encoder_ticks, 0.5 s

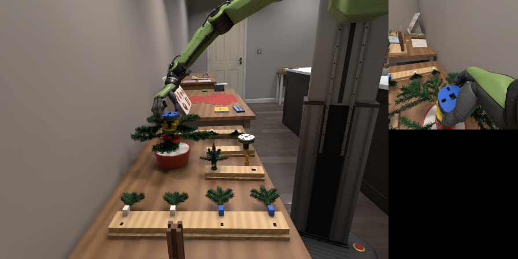R joints -44 68 54 35 101, 247 -632 941, 22 32 -92, 90 -44 6, 68, tips 15 4 124, 24 87 126, 6 87 125, -10 43 56. Torso joints 877. Base. Camera 975 -154 1170, -85 -42 -32, -43 90 -5
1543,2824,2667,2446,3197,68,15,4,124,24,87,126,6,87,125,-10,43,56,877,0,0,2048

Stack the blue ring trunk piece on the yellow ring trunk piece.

1543,2824,2666,2447,3197,80,15,-4,124,24,95,126,6,96,125,-10,42,58,877,0,0,2048
